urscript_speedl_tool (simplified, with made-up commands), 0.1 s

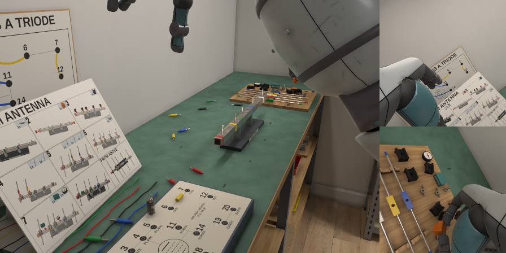R 531 405 1638, 18 95 -24, -4 25 97, 8, tips 24 37 133, 28 75 136, 8 56 79. L -71 45 607, -34 91 25, 72 42 -54, 119, tips 21 14 152, 30 -130 154, 6 -130 154. Base. Camera 498, 0 37 93, 100 0 0

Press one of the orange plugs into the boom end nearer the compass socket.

right: speedl(in_tool([0.111, -0.091, 0.010, 0.09, 0.46, -0.56]), a=5)
right: rq_move(255)
right: set_thumb([0.000, 0.000, 0.000])
right: set_index([0.000, 0.000, 0.000])
right: set_middle([0.000, 0.000, 0.000])
left: speedl(in_tool([0.000, 0.000, 0.000, 0.00, 0.00, 0.00]), a=5)
left: rq_move(0)
left: set_thumb([0.000, 0.000, 0.000])
left: set_index([0.000, 0.000, 0.000])
left: set_middle([0.000, 0.000, 0.000])
set_base([0.000, 0.000, 0.00])
